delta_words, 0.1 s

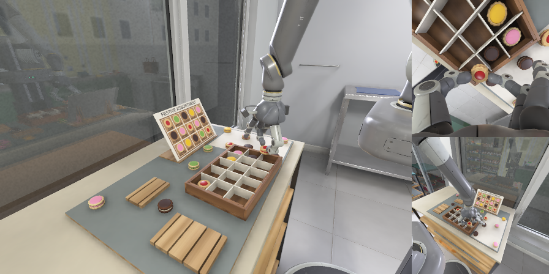R 210 329 641, 0 100 0, -18 0 98, 32, tips 0 -30 158, 30 113 166, 0 26 160, -30 113 167. Base. Camera 414, 0 41 91, 100 1 0

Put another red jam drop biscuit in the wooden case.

R right 9 down 16 near 11 tipaway 0 close 4t500501499i500500500m500498499r500506495 B500500500
